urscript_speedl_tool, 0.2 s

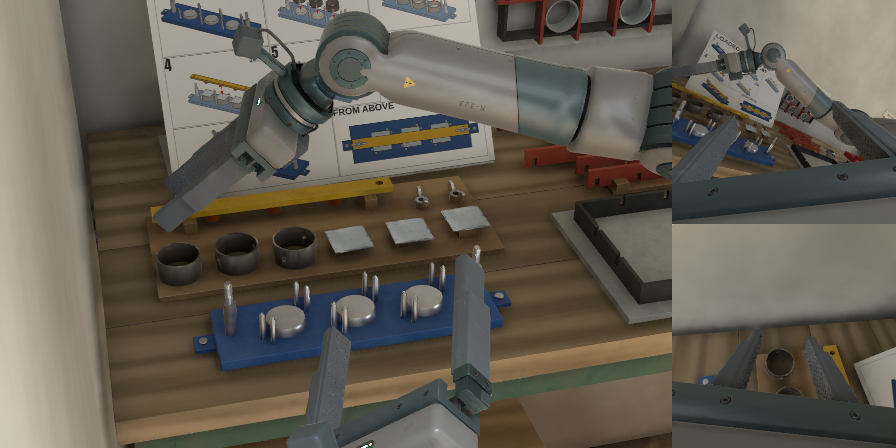R -181 633 1026, -75 66 3, 3 0 100, 59. L 45 550 716, 11 -14 98, 75 -64 -17, 128. Base. Camera 740, -1 54 84, 100 1 0

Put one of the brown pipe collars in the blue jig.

speedl(in_tool([-0.060, -0.003, 0.058, 0.00, 0.00, 0.00]), a=5) # right
rq_move(137) # right
speedl(in_tool([0.000, 0.000, 0.000, 0.00, 0.00, 0.00]), a=5) # left
rq_move(0) # left
set_base([0.000, 0.000, 0.00])
